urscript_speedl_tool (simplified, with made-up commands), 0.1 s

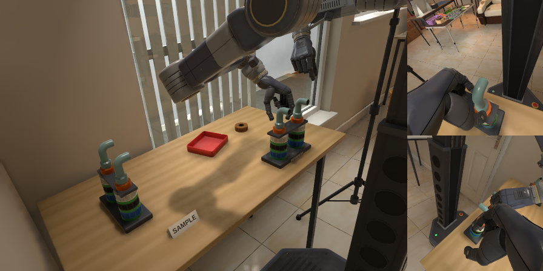R 379 285 952, 31 93 -18, -49 0 -87, 22, tips 15 21 125, 15 72 126, 7 43 74, -9 40 66, -21 39 59. L 217 365 788, -3 93 -36, -100 0 8, 22, tips 16 -21 124, 15 -72 125, 7 -43 74, -10 -40 66, -21 -39 60. Base. Camera 534, -4 46 89, 100 9 0

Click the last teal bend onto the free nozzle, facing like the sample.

right: speedl(in_tool([0.000, 0.000, 0.000, 0.00, 0.00, 0.00]), a=5)
right: rq_move(197)
right: set_thumb([0.000, 0.000, 0.000])
right: set_index([0.000, 0.000, 0.000])
right: set_middle([0.000, 0.000, 0.000])
right: set_ring([0.000, 0.000, 0.000])
right: set_little([0.000, 0.000, 0.000])
left: speedl(in_tool([0.021, 0.002, -0.128, 0.00, 0.00, 0.00]), a=5)
left: rq_move(198)
left: set_thumb([0.000, 0.000, 0.000])
left: set_index([0.000, 0.000, 0.000])
left: set_middle([0.000, 0.000, 0.000])
left: set_ring([0.000, 0.000, 0.000])
left: set_little([0.000, 0.000, 0.000])
set_base([0.000, 0.000, 0.00])
